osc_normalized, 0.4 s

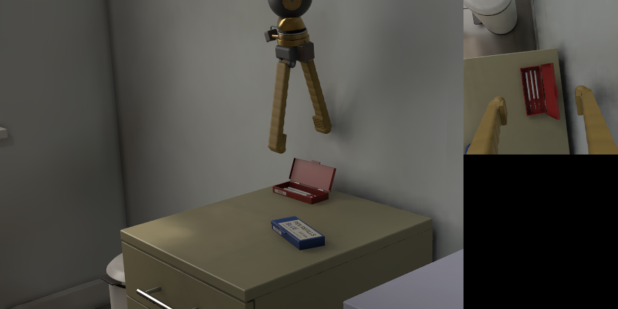R 973 300 141, 4 15 -99, 69 71 13, 122. Camera 1046 -1407 555, -13 96 -25, 99 12 -5

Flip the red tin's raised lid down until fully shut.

[0.007, -0.003, -0.039, 0.004, 0.007, -0.014, -0.74]
